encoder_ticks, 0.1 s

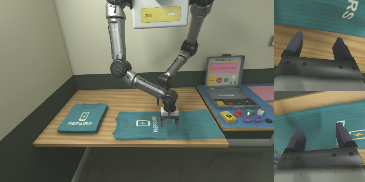R joints 16 4 -73 69 18 -71 -114, 283 35 883, 0 0 -100, -1 -100 0, 76. L joints -33 3 -38 92 -19 -65 43, 51 36 885, 0 0 -100, -1 -100 0, 76. Torso joints 693. Base. Camera 1034 -102 1497, -89 -5 -46, -2 100 -6
2232,2096,1219,2831,2250,1244,756,76,1667,2084,1615,3096,1827,1312,2532,76,693,0,0,2048

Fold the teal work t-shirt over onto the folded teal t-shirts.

2231,2098,1220,2836,2249,1240,757,76,1666,2085,1615,3101,1827,1309,2531,76,668,0,0,2048
